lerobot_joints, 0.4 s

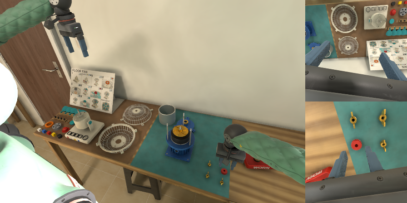R joints 101 62 -122 119 -97 67 -136, 642 -345 840, 0 0 -100, -21 98 0, 40. L joints 138 69 -102 124 123 -107 54, 517 348 1334, 0 0 -100, 8 100 0, 110. Torso joints 667. Base. Camera 108 -363 1571, 64 49 -59, 56 -82 -8
{"right_j1.pos": 100.7, "right_j2.pos": 62.3, "right_j3.pos": -122.5, "right_j4.pos": 118.5, "right_j5.pos": -97.2, "right_j6.pos": 67.4, "right_j7.pos": -135.9, "right_grip.pos": 37, "left_j1.pos": 137.8, "left_j2.pos": 68.7, "left_j3.pos": -102.3, "left_j4.pos": 123.9, "left_j5.pos": 122.5, "left_j6.pos": -106.6, "left_j7.pos": 53.8, "left_grip.pos": 100, "t1.pos": 666.6, "forward.pos": 0.0, "left.pos": 0.0, "turn_left.pos": 0.0}

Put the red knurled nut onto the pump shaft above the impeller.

{"right_j1.pos": 100.4, "right_j2.pos": 62.2, "right_j3.pos": -122.5, "right_j4.pos": 118.4, "right_j5.pos": -97.5, "right_j6.pos": 67.1, "right_j7.pos": -135.8, "right_grip.pos": 37, "left_j1.pos": 137.8, "left_j2.pos": 68.7, "left_j3.pos": -102.3, "left_j4.pos": 123.8, "left_j5.pos": 122.5, "left_j6.pos": -106.6, "left_j7.pos": 53.8, "left_grip.pos": 100, "t1.pos": 666.4, "forward.pos": 0.0, "left.pos": 0.0, "turn_left.pos": 0.0}
